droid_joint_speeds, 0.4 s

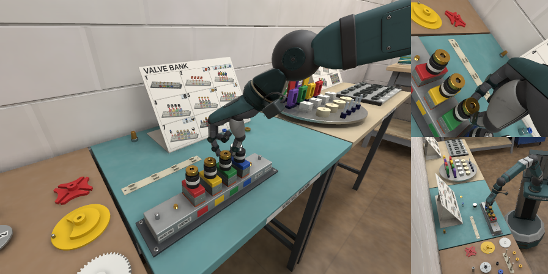R joints 42 24 84 35 0, 542 -415 117, 0 0 -100, 75 -67 0, 5, tips 6 33 123, 19 60 125, 7 44 75. Torso joints 472. Base. Camera 659 -54 360, -17 -86 -47, -98 21 -2

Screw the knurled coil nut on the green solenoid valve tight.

[0.00, 0.00, 0.00, 0.00, 0.00, 0.80, 0.003, -0.020, 0.002, -0.005, 0.019, 0.003, 0.000, 0.000, 0.000, 0.000, 0.000, 0.000, 0.000]
